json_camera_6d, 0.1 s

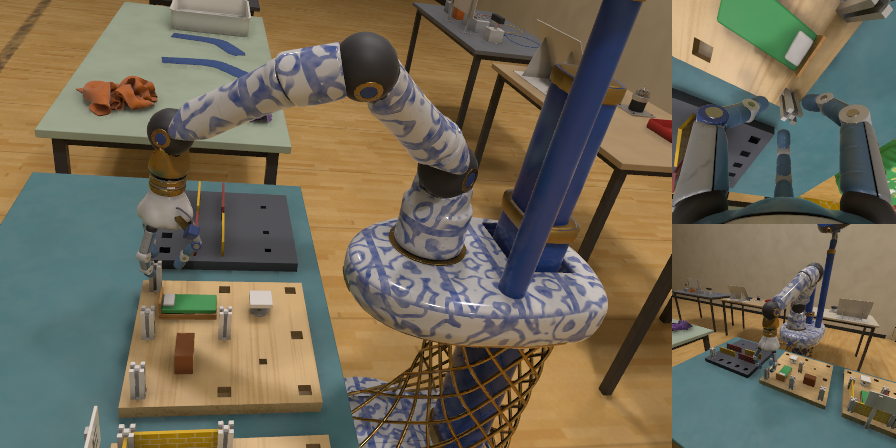R -314 67 1030, -21 85 49, -96 -9 -27, 47, tips 0 -29 146, 28 16 147, -29 16 146. Base. Camera 692, 15 -85 -51
{"arm": {"position": [-0.314, 0.067, 1.030], "rotation": [0.184, 0.525, -0.831, -0.960, -0.085, -0.267], "gripper": 0.047, "thumb": [0.000, -0.029, 0.146], "index": [0.028, 0.016, 0.147], "middle": [-0.029, 0.016, 0.146]}, "base": [0.000, 0.000, 0.000]}

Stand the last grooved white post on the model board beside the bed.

{"arm": {"position": [-0.314, 0.036, 1.035], "rotation": [0.185, 0.526, -0.830, -0.961, -0.081, -0.265], "gripper": 0.044, "thumb": [0.000, -0.030, 0.146], "index": [0.026, 0.015, 0.146], "middle": [-0.027, 0.016, 0.147]}, "base": [0.000, 0.000, 0.000]}
